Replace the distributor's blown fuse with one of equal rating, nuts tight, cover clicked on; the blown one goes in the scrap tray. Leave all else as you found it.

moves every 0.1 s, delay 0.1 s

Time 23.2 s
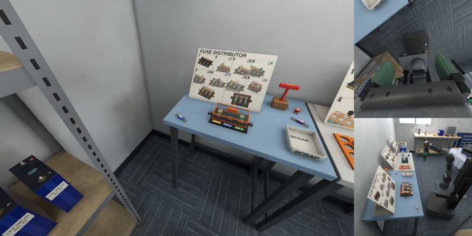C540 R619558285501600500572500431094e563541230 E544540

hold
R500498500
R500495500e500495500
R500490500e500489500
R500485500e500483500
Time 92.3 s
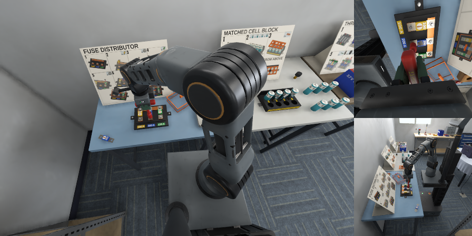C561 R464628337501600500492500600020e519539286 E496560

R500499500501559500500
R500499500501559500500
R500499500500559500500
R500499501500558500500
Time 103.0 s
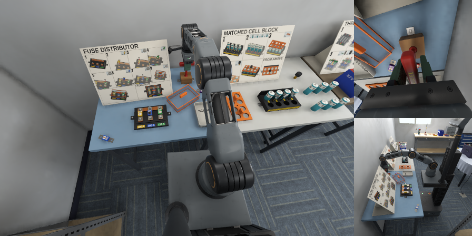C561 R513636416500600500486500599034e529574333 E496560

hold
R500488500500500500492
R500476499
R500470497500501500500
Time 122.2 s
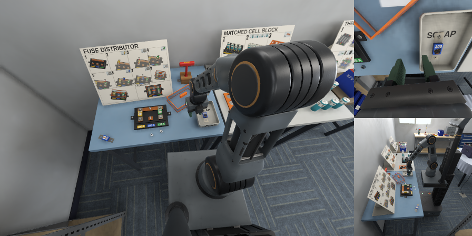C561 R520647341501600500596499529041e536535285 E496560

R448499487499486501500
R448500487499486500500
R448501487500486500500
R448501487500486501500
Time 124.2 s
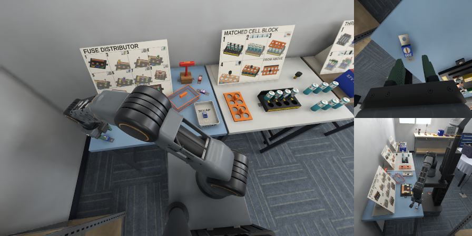C561 R410651311501600500529499596041e482563286 E496560

hold
hold
hold
hold
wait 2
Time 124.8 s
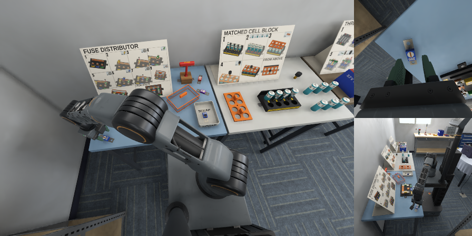C561 R409651311500600500529500596041e482564286 E496560

R499507498500499500493
R499515496
R499519497
R500518499
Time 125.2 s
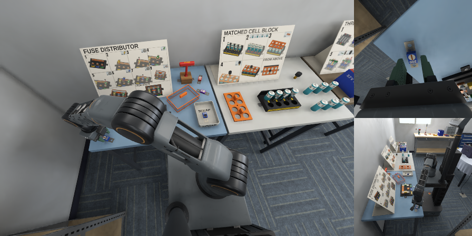C561 R409655310500600500528500596034e481565286 E496560

R500514500
R501510500
hold
R500501500
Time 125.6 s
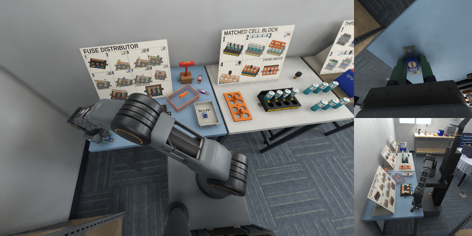C561 R409661309500600500528500596034e479568286 E496560

hold
hold
R500500500499500500466
hold
R501500500500500500500
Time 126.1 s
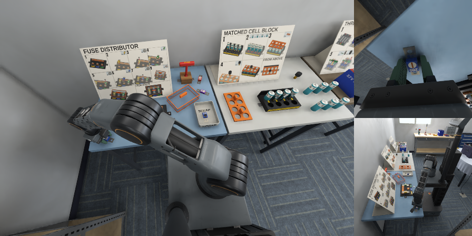C561 R409661309500600500528500596034e479568287 E496560

hold
R500499500
hold
hold
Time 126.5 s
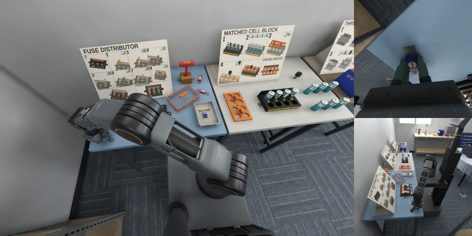C561 R409661309500600500528500596022e479568287 E496560

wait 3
R503489502500502500500
R508478505500505500500
R521473513500514500500
R533474521500523500500
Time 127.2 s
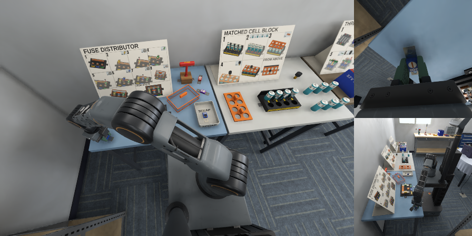C561 R411656310500600500532500595022e481565287 E496560

R541478526500527500500
R544484527500527499500
R546489529500528499500
R547492530500528499500
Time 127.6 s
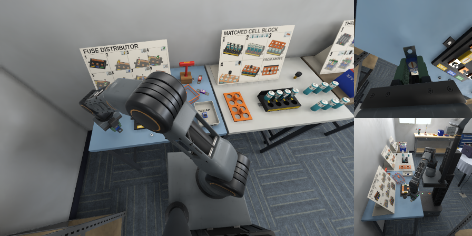C561 R427647321500600500564500577022e493554289 E496560

R547497529500528500500
R547501529500528500500
R546505529500527499500
R543508528501526499500
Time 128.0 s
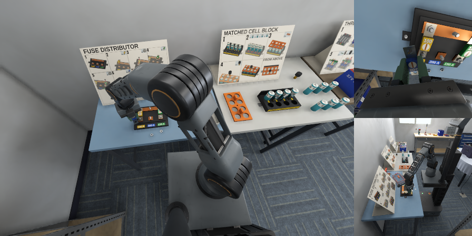C561 R447645334499600499590501543022e504548293 E496560

R533509522501519499500
R523509514500510500500
R511506507500504500500
R503502502
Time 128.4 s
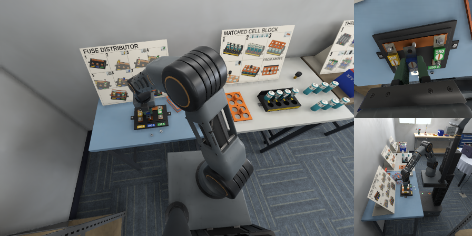C561 R462649344500600500599500515022e509547297 E496560

hold
hold
hold
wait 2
R500505500
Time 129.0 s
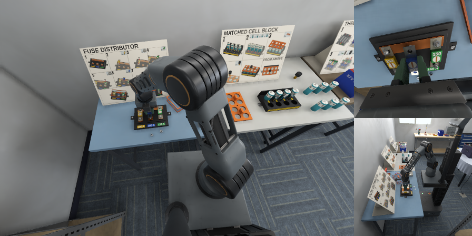C561 R463650345500600500599500514022e510547298 E496560

R500510500
R500512499
R501511499
R500507500
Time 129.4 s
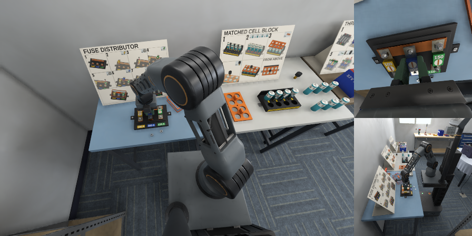C561 R463653345500600500599500515022e508548299 E496560

hold
hold
R500501500500500500514
hold
hold
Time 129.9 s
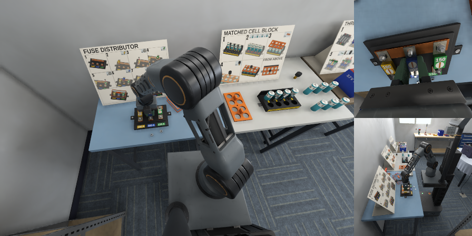C561 R463655345500600500599500515022e508549299 E496560

hold
hold
hold
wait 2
R500493499500500500492
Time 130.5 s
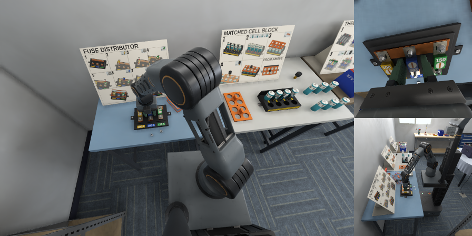C561 R463655345500600500599500515036e508549300 E496560

R501486497
R502484488
R503486477
R505492465
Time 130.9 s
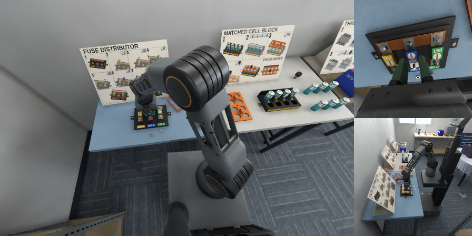C561 R463650341500600500599500515028e510546296 E496560

R506500457
R506510456
R505518462
R504519473
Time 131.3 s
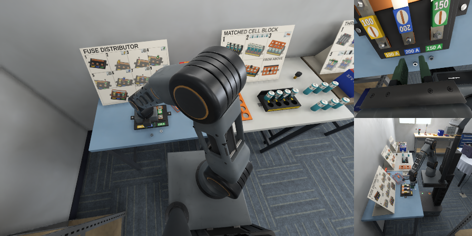C561 R466651323500600500599500515028e513541287 E496560

R502515484
R501509493
hold
hold
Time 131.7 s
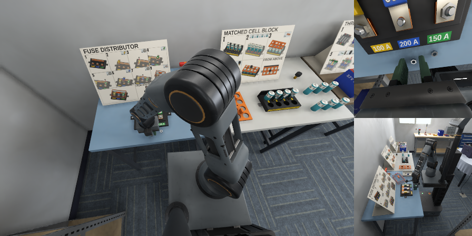C561 R467657317500600500599500515028e511541286 E496560

R500500500
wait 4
R500505500
R500510500
R500511500
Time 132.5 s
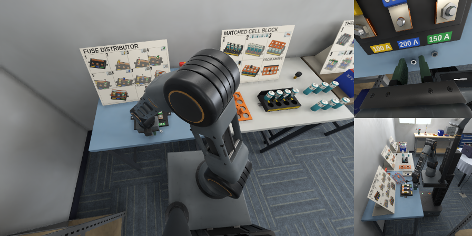C561 R467658317500600500599500515028e511542287 E496560

R501508499
R501504500
R500501500
hold
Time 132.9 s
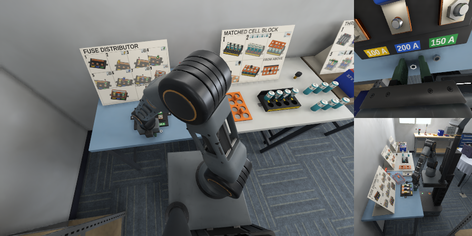C561 R467661317500600500599500515028e509543288 E496560

hold
R500500500500500499472
hold
hold
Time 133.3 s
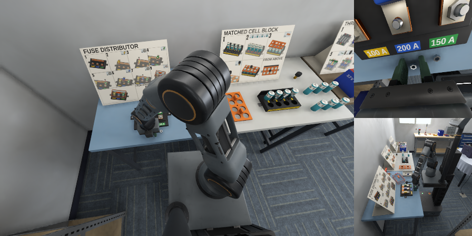C561 R467661317501600500599500515023e508543288 E496560

hold
hold
hold
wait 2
R500489503
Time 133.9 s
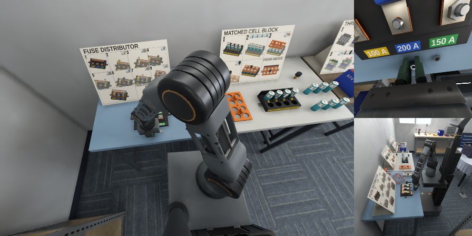C561 R467661317500600500599500515012e508543288 E496560

R500479509
R498474523
R495474536
R492479545
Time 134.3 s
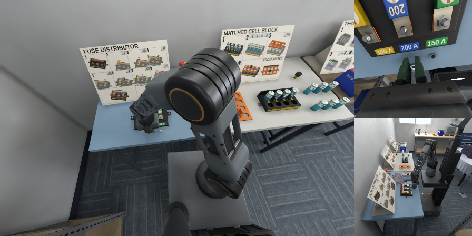C561 R466652324500600500599500515012e513542288 E496560

R492487549
R493496550
R494502547
R496506537
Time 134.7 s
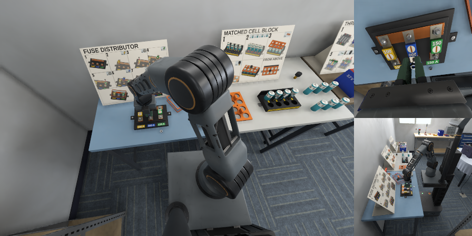C561 R463648345501600499599499515012e509548299 E496560

R498507525
R499505512
hold
R500500500
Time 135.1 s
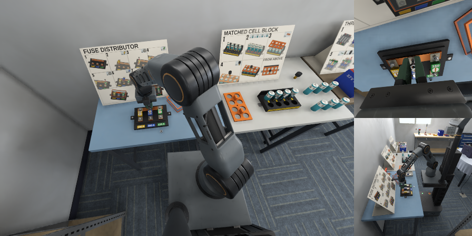C561 R462650354501600500599499514012e508551303 E496560

R500500500500500501500
R500500500
hold
hold
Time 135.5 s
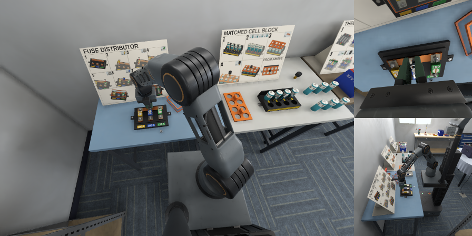C561 R461650354500600500599500514012e508551303 E496560

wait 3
R500503500
R500507500
R501508500
R500507500
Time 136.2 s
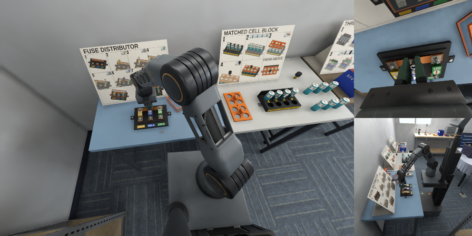C561 R461652354500600500599500515012e507551303 E496560

R500504500
hold
hold
R500500500500500500516
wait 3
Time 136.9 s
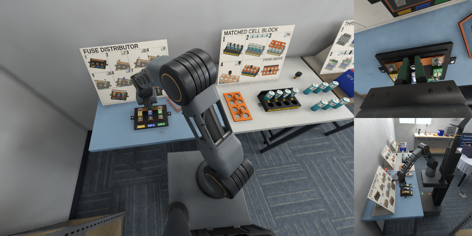C561 R461653354500600500599500514012e507552304 E496560

hold
hold
hold
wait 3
R501492500
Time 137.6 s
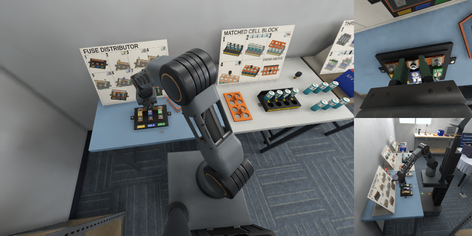C561 R461653354500600500599500514028e507552304 E496560

R502485497
R506483487
R511487476
R515493466
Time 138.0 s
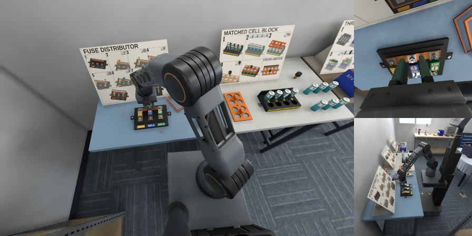C561 R463649352500600500599500514028e509549301 E496560

R517500459
R518506457
R519511458
R520515461
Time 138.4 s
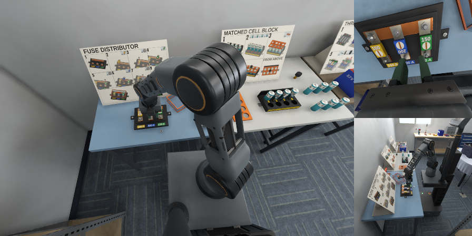C561 R470648335500600500599500515028e515541291 E496560

R519517466
R514516476
R509513485
R505507493
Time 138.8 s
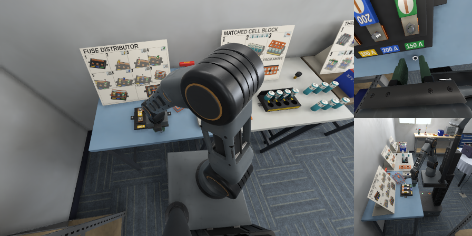C561 R478656320500600500599500515028e518539286 E496560

hold
hold
hold
hold
hold
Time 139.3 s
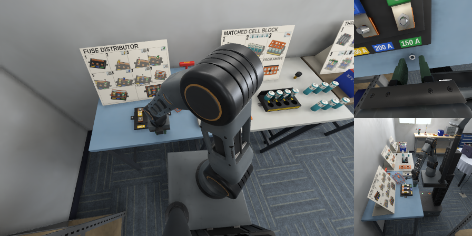C561 R479657319500600500599500515028e518539286 E496560

hold
R500506500
R500511500
R500511500
R500508500
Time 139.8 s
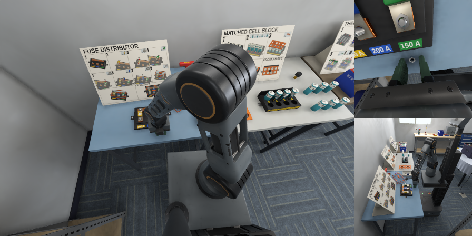C561 R479660319500600500599500515028e516540287 E496560

hold
R500501500
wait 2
R500500500500501500472
hold
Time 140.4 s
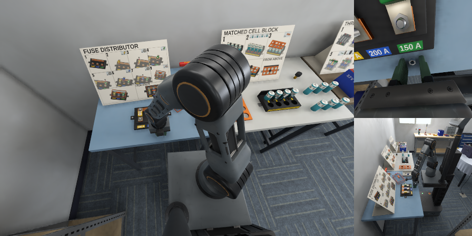C561 R479661319500600500599500515028e515541288 E496560

hold
hold
hold
hold
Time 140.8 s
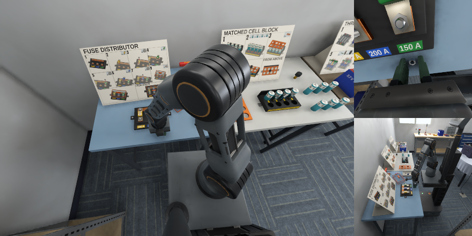C561 R479661319500600500599500514020e515541288 E496560

hold
hold
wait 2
R498491503
R495481506
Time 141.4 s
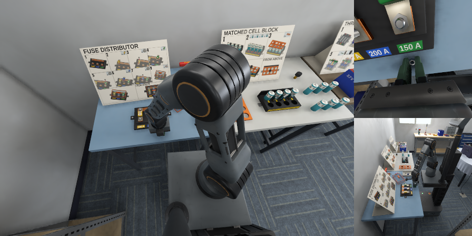C561 R479661319500600500599500514012e515541288 E496560

R489474513
R481472521
R474478529
R473488531
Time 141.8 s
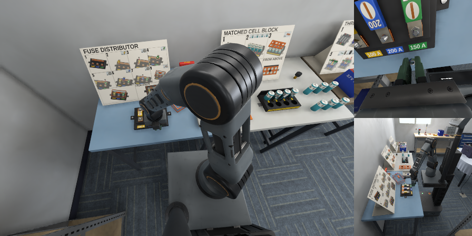C561 R473650326500600500599500514012e516540287 E496560

R478499525
R486507516
R494507507
R498503502
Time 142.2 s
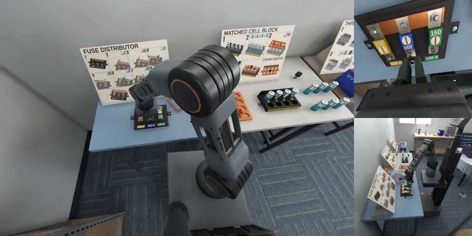C561 R465649335500600499599500514012e512543292 E496560

R500500500
hold
hold
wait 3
R500503500
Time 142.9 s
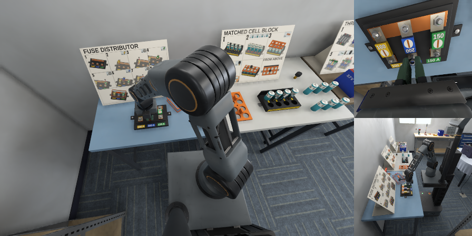C561 R464650335500600500599500514012e511544293 E496560

R500507500
R500508500
R500507500
R500504500
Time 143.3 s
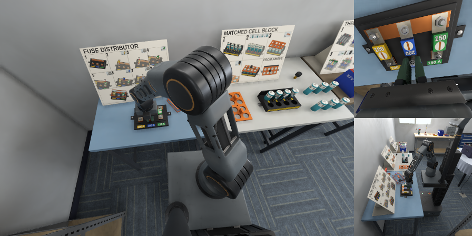C561 R464653335500600500599500514012e510545294 E496560

R500502500
hold
hold
R500501500500499500516
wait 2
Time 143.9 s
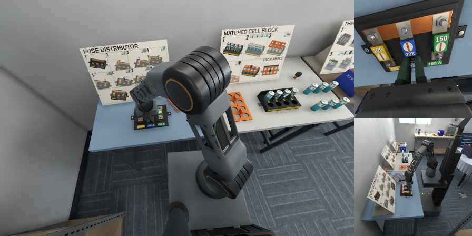C561 R464653335500600500599500514012e510545294 E496560

hold
hold
R500500500
hold
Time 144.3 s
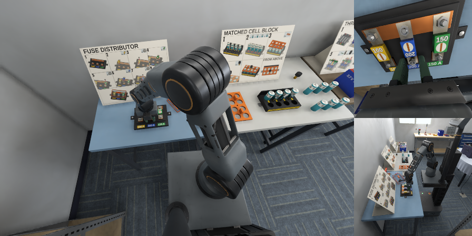C561 R464654335500600500599500514028e510545294 E496560

hold
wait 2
R501489502500500500508
R503479505500498500500
R511475515500491500500
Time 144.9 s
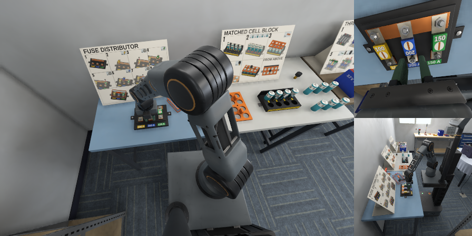C561 R465649336500600500599500516028e512543293 E496560

R519475527500484500500
R525477535500479500500
R528480538500476500500
R530482540500475500500
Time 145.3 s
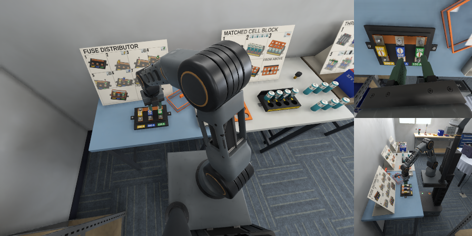C561 R475639351500600500590500544036e518542295 E496560

R531484540500475500500
R531485540500474500500
R531485541500474500500
R530485541500475500500
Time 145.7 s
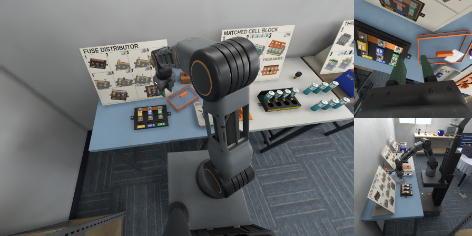C561 R486633366500600499570501571036e522543299 E496560

R530485542501475500500
R530486543501474500500
R529486544500474500500
R526488544500475500500
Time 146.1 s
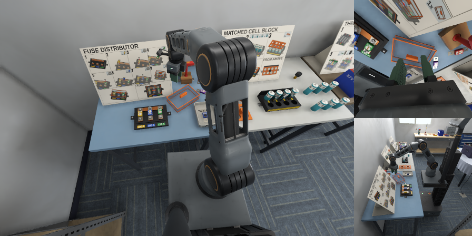C561 R499626385500600500538501593036e526547308 E496560

R525490545501475500500
R523494547501475500500
R521498547501476500500
R515506539501482500500
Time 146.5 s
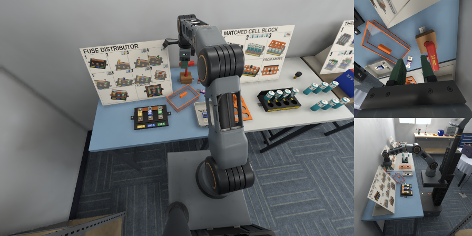C561 R511622408500600500496500600036e529563326 E496560

R508514527500489500500
R503523515500494500500
R500529505501498500500
R499524500
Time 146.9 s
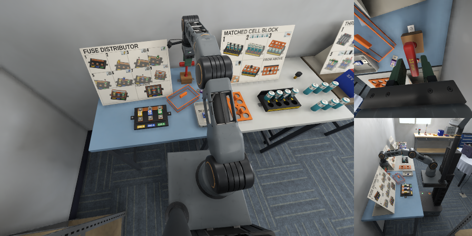C561 R513630416500600499485501599036e529574333 E496560

R499515499
R500508500
hold
hold
